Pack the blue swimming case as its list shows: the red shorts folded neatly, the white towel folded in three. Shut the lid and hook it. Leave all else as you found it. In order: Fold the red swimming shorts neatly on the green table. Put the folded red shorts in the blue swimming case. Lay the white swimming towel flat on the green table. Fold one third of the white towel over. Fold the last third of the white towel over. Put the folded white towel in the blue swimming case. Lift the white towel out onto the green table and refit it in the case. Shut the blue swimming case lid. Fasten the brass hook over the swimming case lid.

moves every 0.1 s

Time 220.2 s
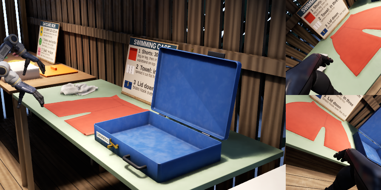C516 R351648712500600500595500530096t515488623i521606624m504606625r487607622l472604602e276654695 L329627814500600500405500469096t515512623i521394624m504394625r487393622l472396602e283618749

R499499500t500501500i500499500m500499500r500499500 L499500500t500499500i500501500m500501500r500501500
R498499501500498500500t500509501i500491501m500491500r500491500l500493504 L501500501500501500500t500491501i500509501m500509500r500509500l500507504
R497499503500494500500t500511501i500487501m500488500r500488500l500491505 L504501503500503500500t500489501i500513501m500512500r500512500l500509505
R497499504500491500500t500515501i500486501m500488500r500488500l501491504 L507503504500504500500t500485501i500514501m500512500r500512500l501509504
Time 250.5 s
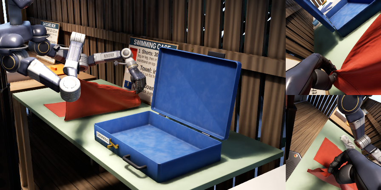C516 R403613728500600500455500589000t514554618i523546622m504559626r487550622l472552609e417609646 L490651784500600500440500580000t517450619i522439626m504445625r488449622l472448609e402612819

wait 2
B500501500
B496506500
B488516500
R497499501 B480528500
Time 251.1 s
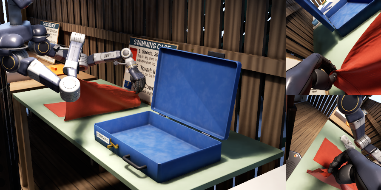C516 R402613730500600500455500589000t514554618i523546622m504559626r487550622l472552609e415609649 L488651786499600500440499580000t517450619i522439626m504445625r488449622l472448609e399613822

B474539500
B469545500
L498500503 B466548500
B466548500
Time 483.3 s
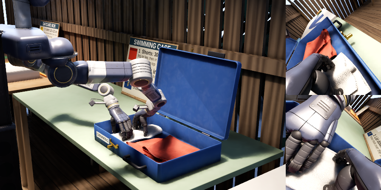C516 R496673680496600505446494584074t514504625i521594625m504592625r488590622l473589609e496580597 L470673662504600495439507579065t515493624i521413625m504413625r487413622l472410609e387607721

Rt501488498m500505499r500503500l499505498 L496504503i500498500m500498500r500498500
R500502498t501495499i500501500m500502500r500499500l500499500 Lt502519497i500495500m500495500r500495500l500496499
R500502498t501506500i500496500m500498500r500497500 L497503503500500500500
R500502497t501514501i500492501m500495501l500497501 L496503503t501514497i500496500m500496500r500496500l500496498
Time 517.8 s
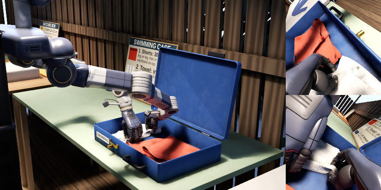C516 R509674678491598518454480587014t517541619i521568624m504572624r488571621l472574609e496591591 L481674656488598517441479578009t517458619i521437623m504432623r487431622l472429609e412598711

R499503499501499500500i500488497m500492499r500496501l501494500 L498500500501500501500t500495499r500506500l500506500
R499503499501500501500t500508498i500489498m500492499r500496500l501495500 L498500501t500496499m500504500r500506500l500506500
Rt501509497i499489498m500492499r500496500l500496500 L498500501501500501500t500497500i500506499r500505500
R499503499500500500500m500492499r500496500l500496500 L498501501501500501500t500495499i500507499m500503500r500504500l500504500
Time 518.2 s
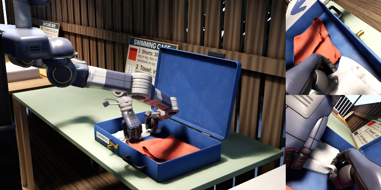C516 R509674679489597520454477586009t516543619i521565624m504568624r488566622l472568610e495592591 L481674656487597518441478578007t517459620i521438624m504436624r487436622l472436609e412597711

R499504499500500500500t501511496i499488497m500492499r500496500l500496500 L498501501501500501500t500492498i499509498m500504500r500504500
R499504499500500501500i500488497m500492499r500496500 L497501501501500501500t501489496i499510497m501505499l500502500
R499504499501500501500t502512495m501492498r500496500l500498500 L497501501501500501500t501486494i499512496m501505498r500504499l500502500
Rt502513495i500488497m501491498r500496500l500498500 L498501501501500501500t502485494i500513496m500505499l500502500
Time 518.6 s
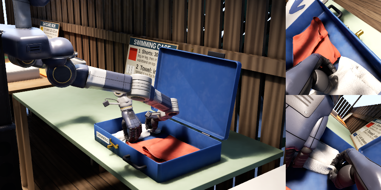C516 R509674679488597523454474585007t516542620i521563624m504566625r488564622l472564610e495593591 L480674657486597519442476578005t516458621i520438624m504438624r487439622l472438609e413597710

R499504499500501500500t502514494i500488496r500496500l500498500 L498502501502500501500
R498504500501501500500i499487496l500498500 L497502502t502485494i500514496m500505499r501502500
R498505500501500501500t502515494m500491498r500496499l500498500 L497502502501500501500t502484493i500515495m500506498r501503500l500502500
L497502502501500501500r500504500
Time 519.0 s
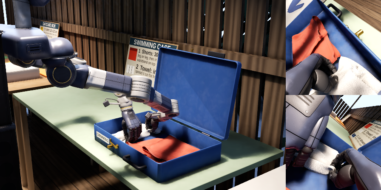C516 R509674679487596525455472585005t516542621i521562624m504564625r488561622l472562609e495594590 L480674657485597521442474577004t517458621i521439625m504439624r488441622l472440609e414596710

R499505500500500501500i500487496 L497502503502500502500t502483493m501507498
R498505501501500501500t502516493m500491497r500496500l500498500 Li499515495l501501500
R498505501501500500500i500487496 L497503502501500501500
R498505501501500500500i499487495 L497503502501500501500t501482492i499516495l500501500e503497499
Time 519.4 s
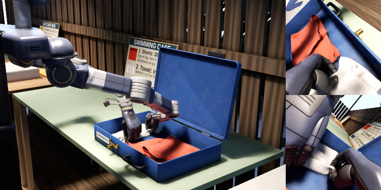C516 R509674680486595527455469584004t517542621i521561625m504562625r488560622l472560609e494595590 L480674657483596522442472577003t517458621i521439625m504440625r487443622l473442609e414596710

Rt501517492r500497499l500499500 Lr501502500l500501500
Ri499487495 L497503502501500501500m500507497l500501500
Lt501481491i499516494r500503500l500501500
Ll500501500
R498504501 L497502502
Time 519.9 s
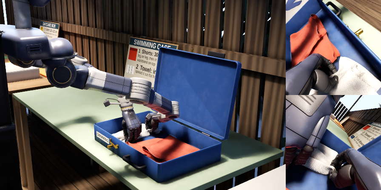C516 R509674680486595528455468583004t517542621i521561625m503562625r487559622l472559609e494596590 L480674657483596523442471576003t517458622i521439625m504440625r487444623l472443609e415594709

R498499502498501499500 L496498503499500499500m500507497
R497494504496501499500 L495493504498500498500
R496489505495500498500 L495487504497500498500
R495484505495500497500m501493498 L496483504496500498500
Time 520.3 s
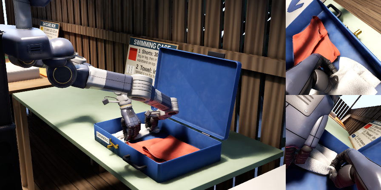C516 R508672681487596525455472585003t517543621i521560625m504560624r487558622l472559609e496592590 L479672658484596522442473577003t516458622i521439625m504440625r487444623l472443609e412594712

R496480504495500497500 L496480504496500497500i499517494
R496478504495500497500t502517493r500499500l500499500 L495479504496500497500
R495477505495500498500i499486495 L495478504496500497500e489493511
R495477505496500498500t501518492r500498500 L495478505496500497500m501508497l500501500
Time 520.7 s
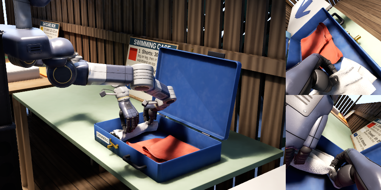C516 R506662683491598516454481587002t517543621i521561625m504560625r487557622l472558609e497582591 L478662661489598515441482579003t516458622i521439626m504440625r487444622l472443609e407591717

R496477505496500498500m500493497l500499500 L495478505496500497500t502480491
R496476506496500498500t501518492i499485495 L495477505497500498500
R496476506496500497500 L495477505497500498500r501502499
R496477505496501497500r500499500 L495478505496500498500e490494508
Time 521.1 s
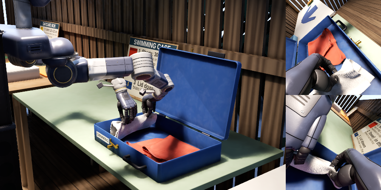C516 R505652685495599510453489588002t517543622i521560625m504559625r487556622l472557609e497571594 L476652663493599510440488579003t516457622i521439626m504440625r487444622l472444609e402589722

R496478505496500498500t502519491m501493497r500498500l500499500 L495478504497500498500
R496479505497500499500t502520491i499485494 L495479504497500498500
R497481504498500499500e495483508 L495481504497500498500
R497482503498500499500m500493497e495484508 L495483503498500498500
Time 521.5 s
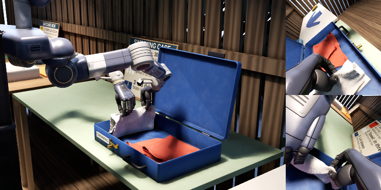C516 R504643687497600505453494588002t517543622i521560625m505559625r487555622l472556609e496562597 L475643665496600505440494580003t516457622i521439626m504440625r488445622l472444609e397587725

R497484503498500499500m500492497e496489508 L496485502498500499500i499518493
R498487503e497494505 L496488502
R499493501499500499500e499500504 L497493501
Ri499484494l501499500e500503503 L498497499500500499500
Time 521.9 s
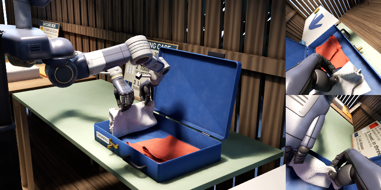C516 R503638688499600503453497588001t517543622i521560625m504559625r487555622l472556609e494558598 L473638666498600503440496580003t516457622i520439626m504440625r488445622l472444609e395585726

hold
R500499500 L499500499500500500500
hold
Rr500499500
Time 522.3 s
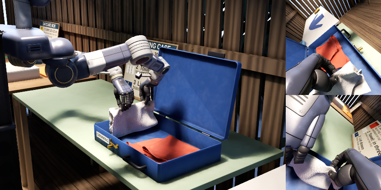C516 R503638688499600503453497588001t517543622i521560625m504559625r487555622l473555609e494558598 L474638666498600503440497580003t516457622i520439626m504440625r488445622l472444609e394585726

hold
hold
hold
hold
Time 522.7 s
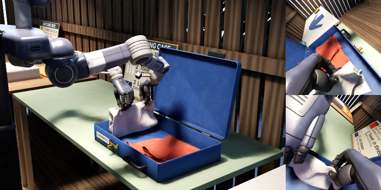C516 R503638688499600503453497588001t517543622i521560625m504559625r487554622l473555609e494558598 L474638666498600503440497580003t516457622i520439626m504440625r488445622l472444609e394585726

hold
hold
hold
hold
R498505501 L497506500
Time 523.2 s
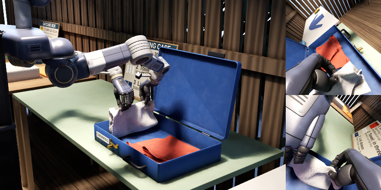C516 R503638688499600503453497588001t517543622i521560625m504559625r487554622l473555609e494558598 L474638666498600503440497580003t516457622i520439626m504440625r488445622l472444609e394585726

R496510503 L496511501
R495513503501500501500 L496514501
R495515503 L496515500501500501500
R496517502 L496517499
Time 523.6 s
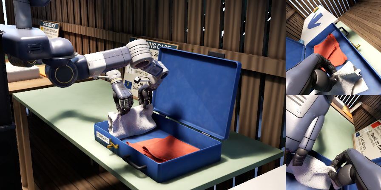C516 R501644690498600503453496588001t517543622i521560625m504559625r487554622l473555609e495562600 L472644667497600504440495580003t516457622i520439626m504440625r488445622l472444609e393588726

R497517500502500500500 L497518498e501505498
R500517497503500501500 L499518497501500501500e504504497
R502517494503500501500 L501517495502500501500
R505518490503501501500 L503517491503500502500
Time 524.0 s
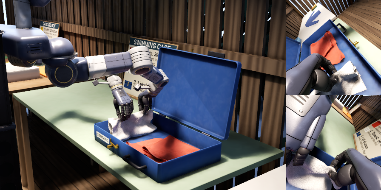C516 R501652689496600507453492588001t517543622i521560625m504559625r487554622l473555609e496568599 L472652666496600506440493580003t516457622i520439626m504440625r488445622l472444609e395590725

R507517487504500502500 L505516488503500502500
R508517485505500503500 L506516486503500502500
R508517484505500503500 L507516485503499502500
R507517485505500502500 L506515486503500502500
